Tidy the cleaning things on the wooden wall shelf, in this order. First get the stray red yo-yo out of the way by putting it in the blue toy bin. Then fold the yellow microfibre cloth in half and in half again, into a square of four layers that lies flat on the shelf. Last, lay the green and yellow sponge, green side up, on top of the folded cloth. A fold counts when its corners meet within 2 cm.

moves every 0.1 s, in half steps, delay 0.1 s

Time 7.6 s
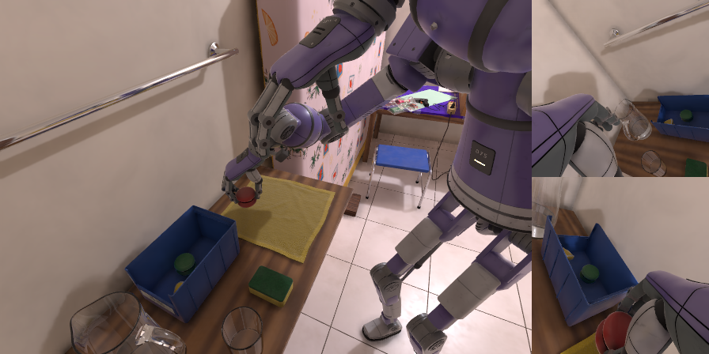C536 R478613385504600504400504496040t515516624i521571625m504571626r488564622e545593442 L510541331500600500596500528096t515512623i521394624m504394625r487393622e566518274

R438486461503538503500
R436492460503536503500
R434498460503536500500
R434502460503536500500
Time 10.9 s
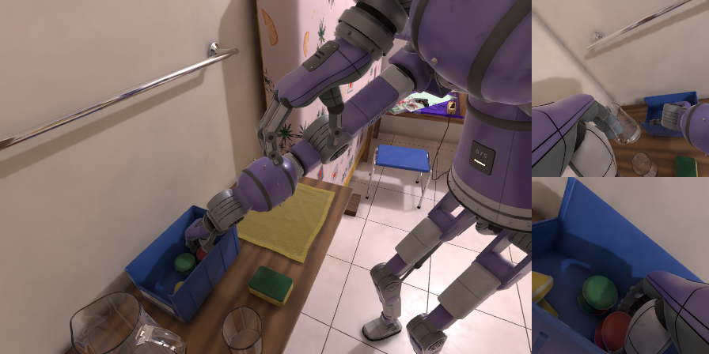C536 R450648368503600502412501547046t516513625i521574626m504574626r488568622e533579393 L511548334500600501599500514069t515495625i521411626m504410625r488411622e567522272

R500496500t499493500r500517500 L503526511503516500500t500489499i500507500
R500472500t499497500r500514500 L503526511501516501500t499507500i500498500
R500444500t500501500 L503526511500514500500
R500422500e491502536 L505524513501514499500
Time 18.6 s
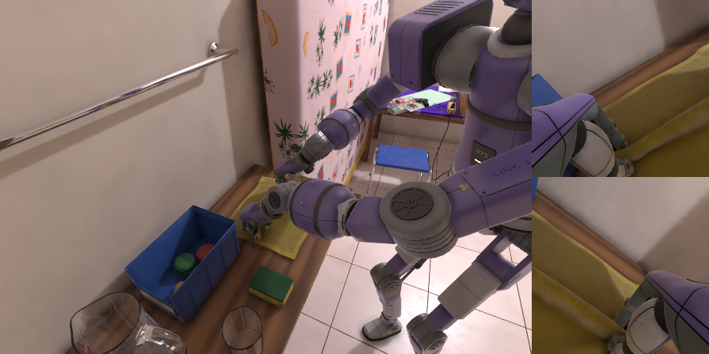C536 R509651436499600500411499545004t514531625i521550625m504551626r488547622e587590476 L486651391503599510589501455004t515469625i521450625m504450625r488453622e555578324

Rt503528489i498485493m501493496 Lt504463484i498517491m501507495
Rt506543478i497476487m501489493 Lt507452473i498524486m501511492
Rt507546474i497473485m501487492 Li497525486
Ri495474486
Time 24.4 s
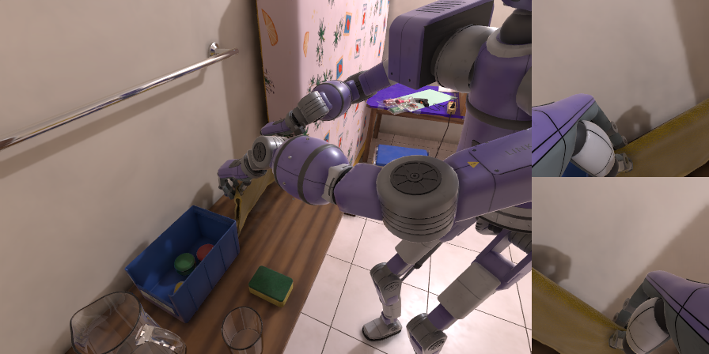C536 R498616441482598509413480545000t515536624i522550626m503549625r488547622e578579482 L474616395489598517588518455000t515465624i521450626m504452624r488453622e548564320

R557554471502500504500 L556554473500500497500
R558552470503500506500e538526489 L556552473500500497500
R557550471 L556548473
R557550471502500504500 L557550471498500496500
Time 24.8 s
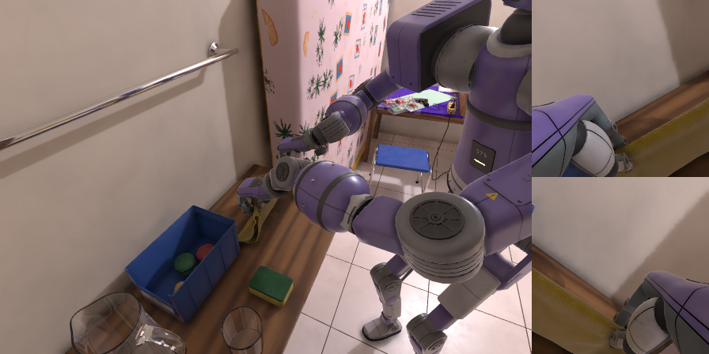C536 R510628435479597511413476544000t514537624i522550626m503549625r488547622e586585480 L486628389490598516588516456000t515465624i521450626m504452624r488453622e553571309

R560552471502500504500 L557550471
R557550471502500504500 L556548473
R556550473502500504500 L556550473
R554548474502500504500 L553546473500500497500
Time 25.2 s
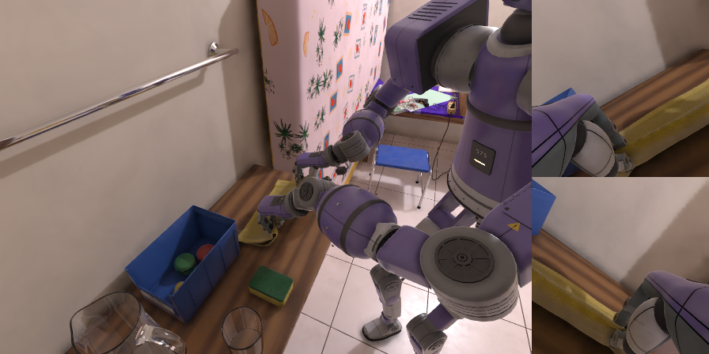C536 R523639428475596512414473544000t514537624i522550626m503549625r488547622e596591476 L499639383492598516588515456000t515465624i521450626m504452624r488453622e560579300

R546540477503500503500e529516483 L543536477
R536532482503500503500 L535530483499500499500
R517516491 L518518492
R506506497 L506506497
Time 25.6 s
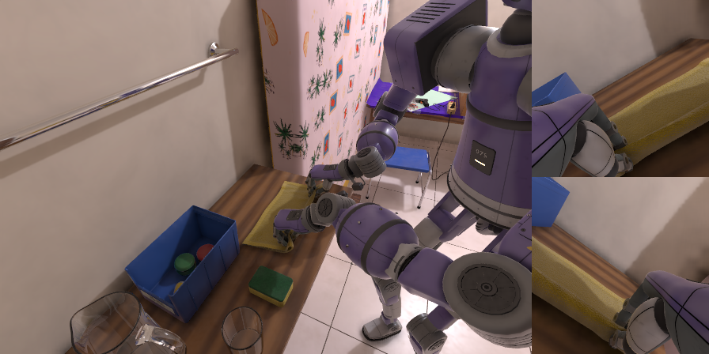C536 R532647424473595514415470543000t514537624i522550626m503549625r488547622e603595471 L508646378493599515589514456000t515465624i521450626m504452624r488453622e567585295

hold
L500500500
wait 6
Rt506541477i496474486m502488493r500502500 Lt506456475i497525486m501510494r500498500
Rt504523489i498491495m501501498r499510501 Lt503475489i499507497m501496499r499490501
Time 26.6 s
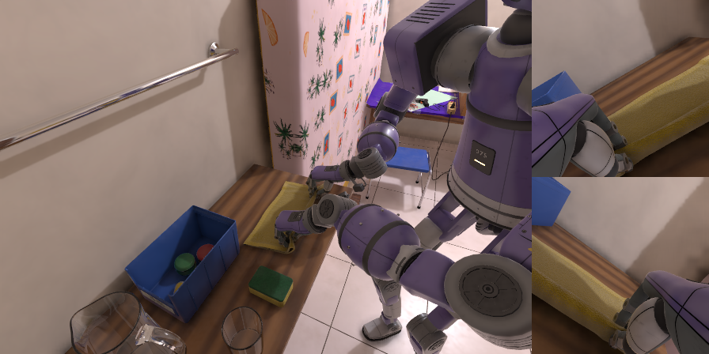C536 R532647424473595514415470543000t514537624i522550626m503549625r488547622e604595471 L508647378493599515589513456000t515465624i521450626m504452624r488453622e567585294

Rt501495499i499513500m501513499r499520501 Lt500505499i500484501m499479502r499474501
Rt501481500i499524500m501525500r499531501 Lt499521500i500471501m499475501r499471500
Rt501476501i500523499m501523500r501521500 Lt499527501i499475499m499478501r501481499
Ri500518499m500517500r501511499 Lt499521501i500482498m499484499r501489499
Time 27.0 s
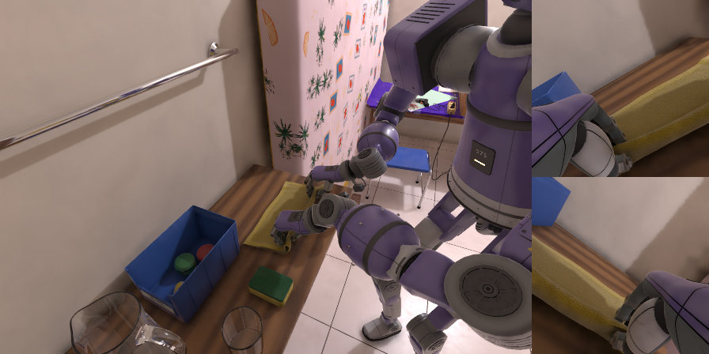C536 R532647424473595514415470543012t515534623i521561626m504561624r487565623e604595471 L508647378493599515589513456016t516467623i521437627m504435626r486431623e567585294

Rt500493500i500507499m500506500r501502499 Lt500507500i500495499m499492500
Rt500500501i500501500
hold
hold
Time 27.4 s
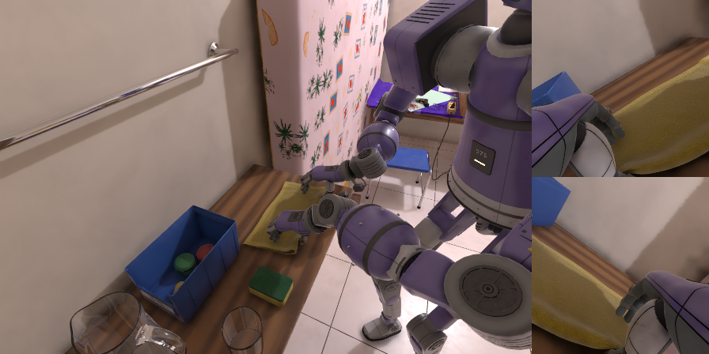C536 R532647424473595514415470543046t515516624i521577625m504577625r488577622e604595471 L508647378493599515589513456051t515487624i521420626m504420625r487421622e567585294

R501494499 L501494499
R504476496 L507476496
R505460494500498500500 L512456490e502486477
R498452496500494497500 L518438484499502499500e500476467
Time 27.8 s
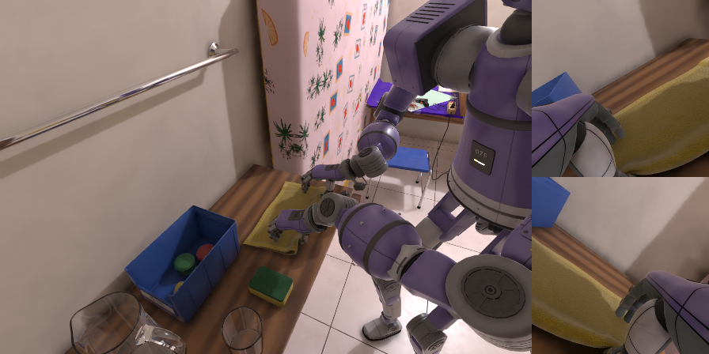C536 R532645423473595514415470543044t516517625i521576625m504576625r488577622e604595471 L509644378493599515589513456051t515486624i521420626m504420626r487420622e567584293

R487454499500488494500 L522428471496502496500
R473468508504484493500 L520428455494502495500
R464480513505480491500 L518426446491502495500
R469490512501480490500 L518426440491502495500
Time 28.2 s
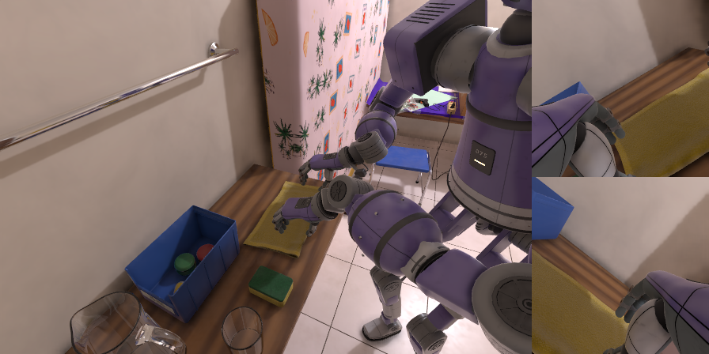C536 R530636423475596513411472536044t516517625i521576625m504576625r488577622e600591475 L513629371495599513588511454051t515486624i521420626m504420626r487420622e567576284

R476492511497482489500 L518426440493502493500
R478492509495484487500 L519426438491502492500
R473492511495482487500e460444534 L518426437490502493500
R469492512495480487500 L518426437490502493500
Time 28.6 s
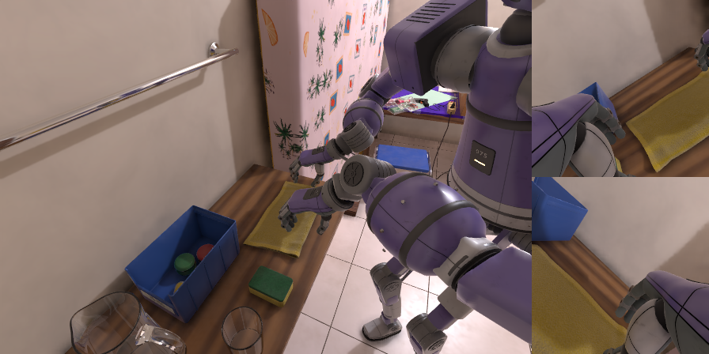C536 R524634426482598509405481523044t516517625i521576625m504576625r488577622e592582482 L517613358499600507588504453051t515486624i521420626m504420626r487420622e569563273

R472492512498482487500 L518432443491502492500
R476492511500486492500 L515436449493502493500
R483492506500490494500 L513446454493500496500
R492496503 L510458466494500497500
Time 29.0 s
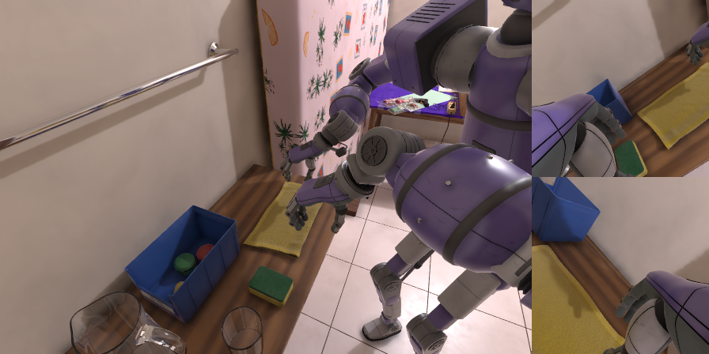C536 R518632428490599505401489510044t516517625i521576625m504576625r488577622e584570488 L521598345503600500587497451051t515486624i521420626m504420626r487420622e574551264

L506472479497502497500
L501488490
hold
hold
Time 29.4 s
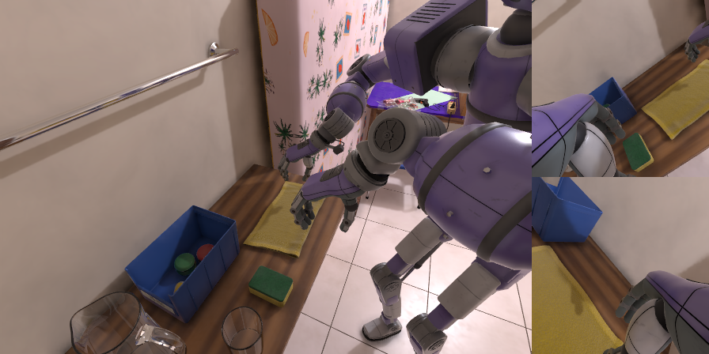C536 R517631428491599505401491508044t516517625i521576625m504576625r488577622e583568489 L523592339505600498587495451051t515486624i521420626m504420626r487420622e577547261

hold
hold
R501502501501498499500
R500504503503496497500e504504498
R499508507505494494500e508510497
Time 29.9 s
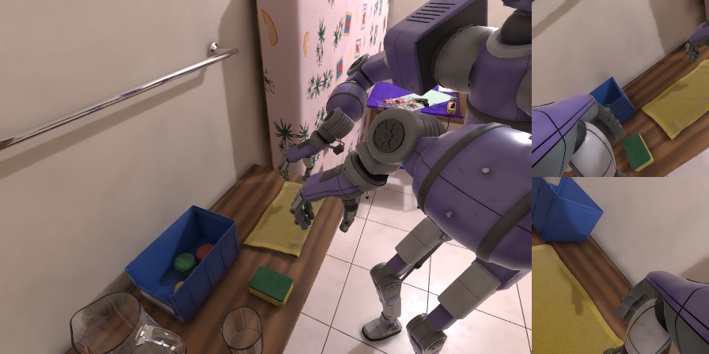C536 R517632429492600505401491507044t516517625i521576625m504576625r488577622e583568489 L523592339505600497587495451051t515486624i521420626m504420626r487420622e577547261

R500510511510492490500e508516494
R500512514511490488500e510518493
R500514514512486484500e514526491
R502516515514482483500e517530488
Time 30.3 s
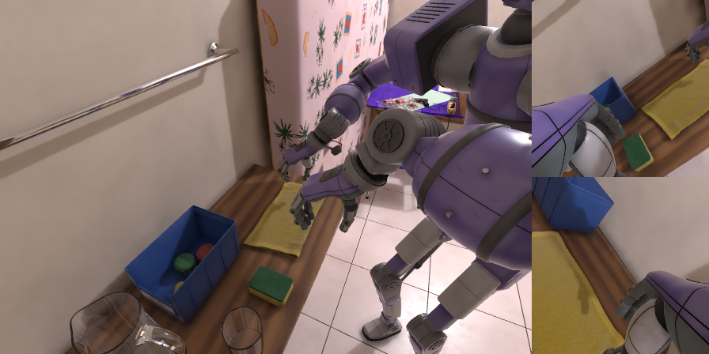C536 R518634431499599512400499500044t516517625i521576625m504576625r488577622e585571488 L523592339505600497587495451051t515486624i521420626m504420626r487420622e577547261

R506516517512480481500e519532485
R509516517509476478500e521532484
R510518515506470476500e521534481
R510516512503466476500e522536479
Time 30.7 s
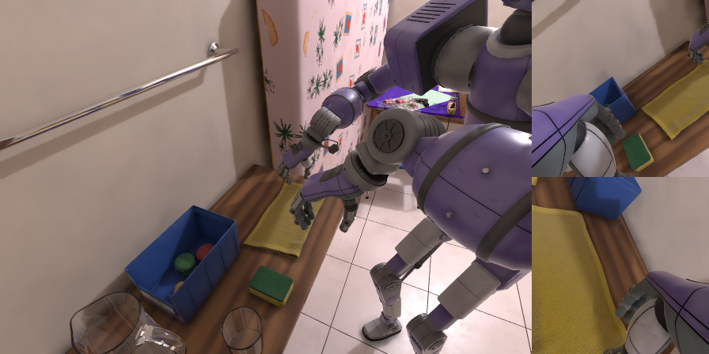C536 R520638435512597521403515483044t516517625i521576625m504576625r488577622e589578485 L523592339505600498587495451051t515486624i521420626m504420626r487420622e577547261

R512514511501464479500e523538475
R513514507495462482500e525538474
R513512504490460485500e526536472
R511510502488458489500e523534472
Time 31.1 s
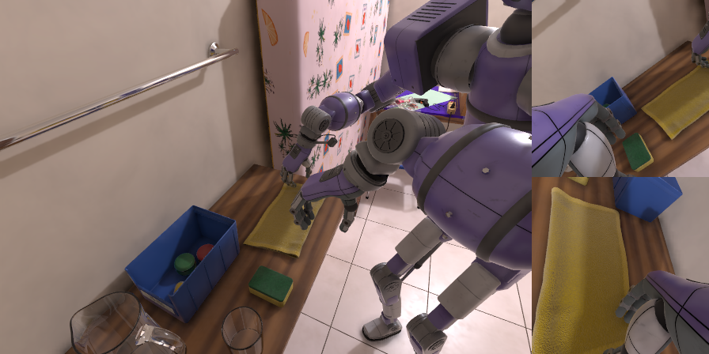C536 R523641437521595523415529457044t516517625i521576625m504576625r488577622e594586480 L523592339505600498587495451051t515486624i521420626m504420626r487420622e577547262

R510508501486458495500e522532471
R510506498482458499500e522532471
R508504497480462504500e519528471
R506502497480464506500e519526471
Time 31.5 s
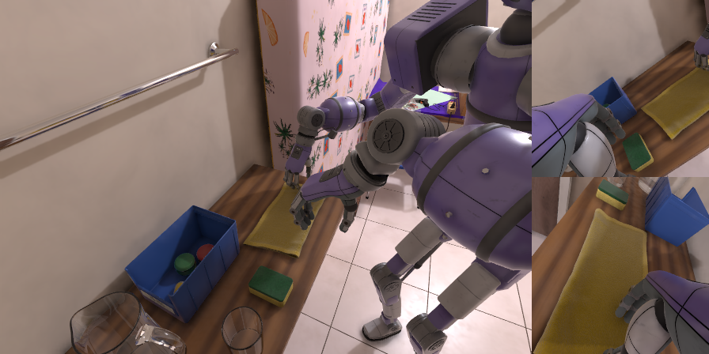C536 R525643437517597517433524429044t516517625i521576625m504576625r488577622e599593473 L523592339505600498587495451051t515486624i521420626m504420626r487420622e577547261

R503500497482468511500e516522474
R501500496483474512500e513518477
R501500496486478512500e511514480
R503500497488482510500e511512483
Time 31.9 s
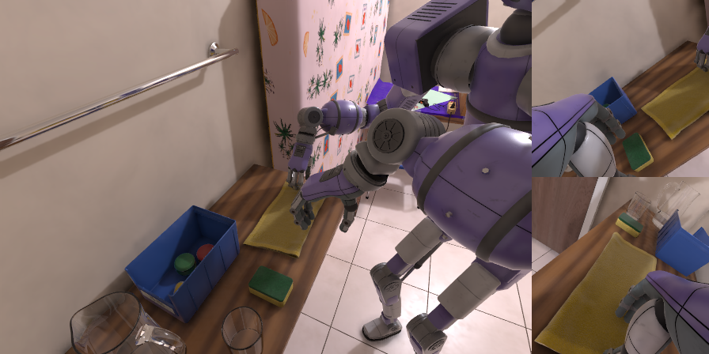C536 R525643435506600506450508414044t516517625i521576625m504576625r488577622e603598467 L523592339505600498587495451051t515486624i521420626m504420626r487420622e577547261

R501500499489488509500
R500498500493492507500e505506491
hold
hold
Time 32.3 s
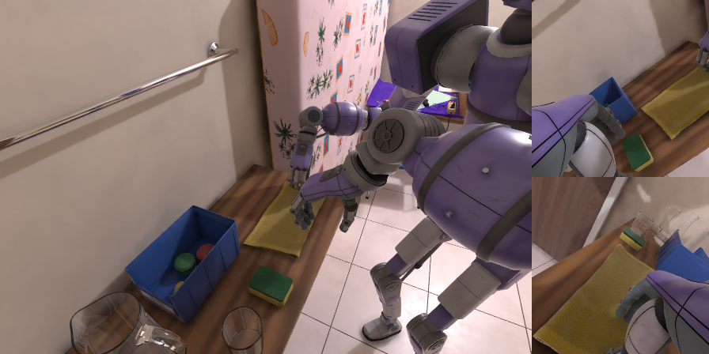C536 R525642435500600499458499409044t516517625i521576625m504576625r488577622e605600465 L523592339505600497587495451051t515486624i521420626m504420626r487420622e577546261

R504502490501502501500 L499520518499498499500
R508502483503504506500 L497540538
R511502480502504507500 L496556551500498500500
R513500477503506508500 L495566558
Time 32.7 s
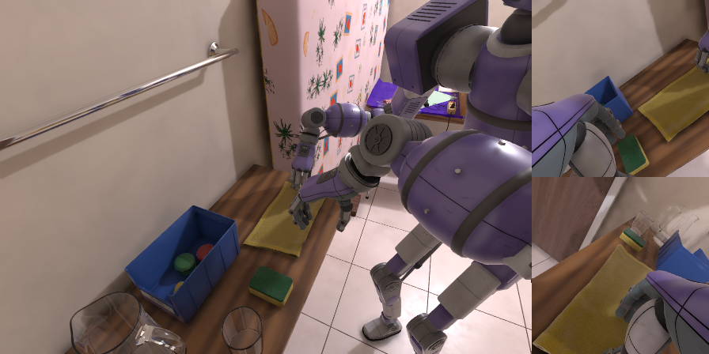C536 R526643432497600501456499410044t516517625i521576625m504576625r488577622e607601463 L522597345505600497587494452051t515486624i521420626m504420626r487420622e574549264

R513500474503506508500 L494568562500498500500
R516500471503506508500 L495568564
R516500471505508510500 L495570564501498501500
R515502470505508510500 L495572564501498501500
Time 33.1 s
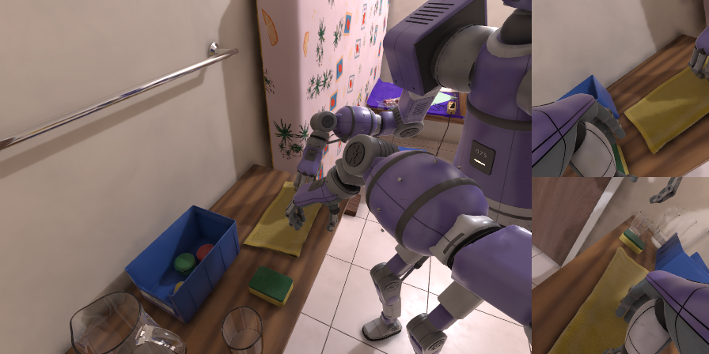C536 R529643427491600504452499412044t516517625i521576625m504576625r488577622e613602459 L521613359506600497588493453051t515486624i521420626m504420626r487420622e565559275

R513506474505506510500 L495574564
R511508480503506508500 L494576562499498501500
R507512487 L495576553
R505520491e511506483 L497580541501498501500
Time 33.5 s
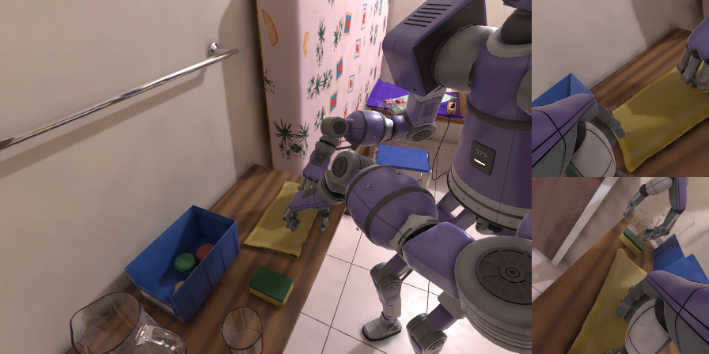C536 R531644422485599507448498415044t516517625i521576625m504576625r488577622e620603454 L520629372506600497589494454051t515486624i521420626m504420626r487420622e561570288

R501520496 L498576526
R500518497 L499568513
R500514500 L499550504
R501510501 L501534501
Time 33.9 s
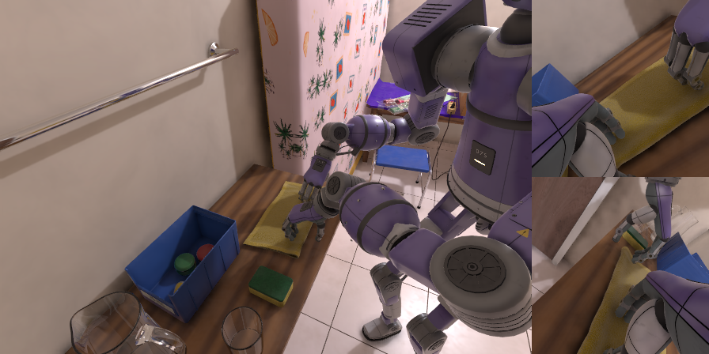C536 R532648421484599507448498415044t516517625i521576625m504576625r488577622e621604451 L520645377506600497589494455051t515486624i521420626m504420626r487420622e562579296

L501518499
R500502500
L500500500
hold
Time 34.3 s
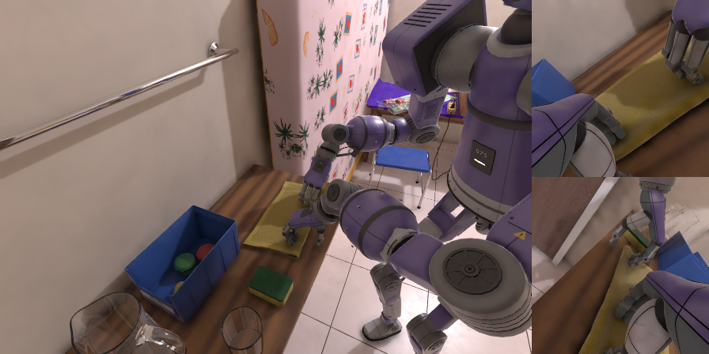C536 R532649421485599507448498415044t516517625i521576625m504576625r488577622e621604451 L520649377505600498589494455051t515486624i521420626m504420626r487420622e563582297

hold
R501500499 L501500499
R506502497 L506500497
R510502495 L510502495
R511500494 L511502494
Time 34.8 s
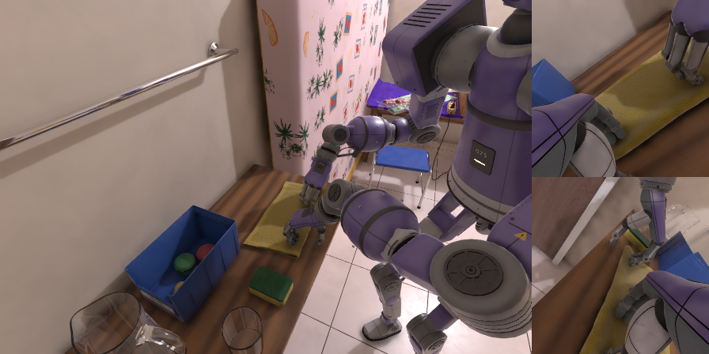C536 R532649421485599507448498415044t515517625i521576625m504576625r488577622e622604451 L520649377505600498589494455051t515486624i521420626m504420626r487420622e563582297

R511500494 L511500494
R510500495 L510500495
R507500498 L506500497
hold
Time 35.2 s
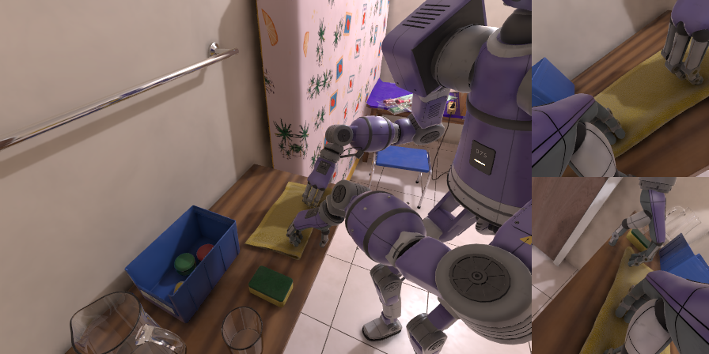C536 R535649419484599507448498415044t515517625i521576625m504576625r488577622e624604450 L523649376505600498589494455051t515486624i521420626m504420626r487420622e564582295

L500500500
hold
R500498500 L500496500
R500492500 L500476500
R500484500500498497500 L500450497
R499476501497498494500 L502428489500500503500
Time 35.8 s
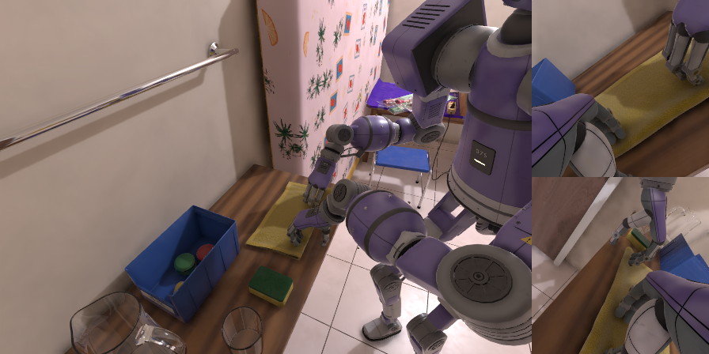C536 R535649419484599507448498415044t515517625i521576625m504576625r488577622e625603450 L523647376505600498589494455051t515486624i521420626m504420626r487420622e564581295

R497474503497498494500 L503418476500502503500
R495476512496498493500 L504418455
R489480523495496490500 L508428436501502501500
R486490533497496492500e470498524 L510430425
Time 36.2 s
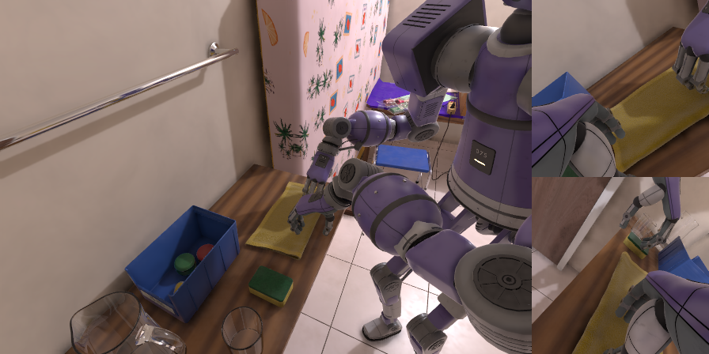C536 R534643420489599505449498414044t515517625i521576625m504576625r488577622e621603454 L523630370503600498589496454051t515486624i521420626m504420626r487420622e563572287

R484500535496498493500 L511434423
R487502532496498493500 L509434423500500500500
R487500532498498493500 L509432420501502501500
R490502526498498496500 L510434422501502501500
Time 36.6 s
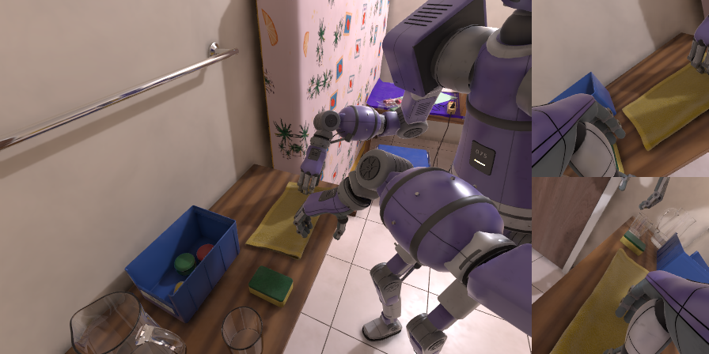C536 R531642428495600501451498413044t515517625i521576625m504576625r488577622e615602459 L526614353502600499589498454051t515486624i521420626m504420626r487420622e570561271

R491504522498498496500 L510434422
R492506517498498496500 L510434422501502501500
R493506513 L509434423
R499502507499500499500 L510438427
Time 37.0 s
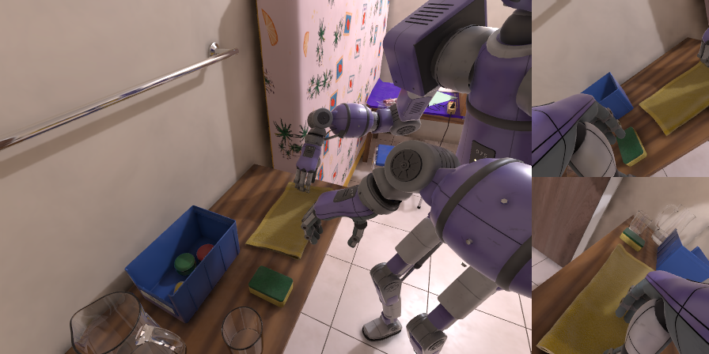C536 R529643433498600500452499412044t515517625i521576625m504576625r488577622e611601462 L528600336500600500588500452051t515486624i521420626m504420626r487420622e584550257

R500500503 L507442430499500501500
L507452443500500503500
L506464456
L503480476
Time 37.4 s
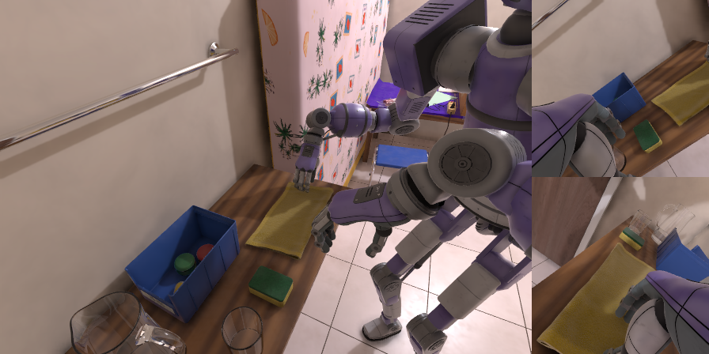C536 R529643433499600499452498412044t515517625i521576625m504576625r488577622e611601463 L530587321498600500588502452051t515486624i521420626m504420626r487420622e598543250

hold
hold
hold
L499500499
